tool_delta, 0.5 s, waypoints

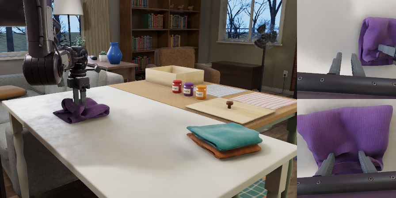R -292 318 1117, -1 100 -1, 63 0 -78, 56. L -406 256 1237, 22 97 -4, 60 -17 -78, 22. Base. Camera 367, 0 26 97, 100 0 0

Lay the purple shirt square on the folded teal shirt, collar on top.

R487500496500502500500 L500500500 B500500500
